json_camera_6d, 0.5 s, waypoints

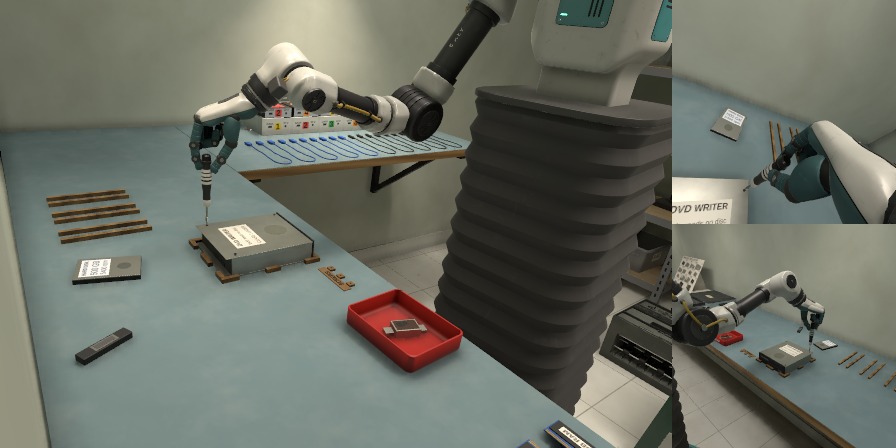R -230 -109 872, -25 91 32, -95 -18 -24, 2, tips 22 38 124, 18 63 126, 6 45 63, -10 43 56, -21 38 54. Base. Camera 1226, 9 -91 -40
{"arm": {"position": [-0.230, -0.109, 0.872], "rotation": [0.161, 0.370, -0.915, -0.954, -0.180, -0.240], "gripper": 0.002, "thumb": [0.022, 0.038, 0.124], "index": [0.018, 0.063, 0.126], "middle": [0.006, 0.045, 0.063], "ring": [-0.010, 0.043, 0.056], "little": [-0.021, 0.038, 0.054]}, "base": [0.000, 0.000, 0.000]}

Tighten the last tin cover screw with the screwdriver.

{"arm": {"position": [-0.228, -0.103, 0.873], "rotation": [-0.172, 0.345, -0.923, -0.951, -0.302, 0.065], "gripper": 0.000, "thumb": [0.022, 0.058, 0.115], "index": [0.020, 0.040, 0.117], "middle": [0.007, 0.044, 0.063], "ring": [-0.010, 0.043, 0.055], "little": [-0.020, 0.039, 0.054]}, "base": [0.000, 0.000, 0.000]}
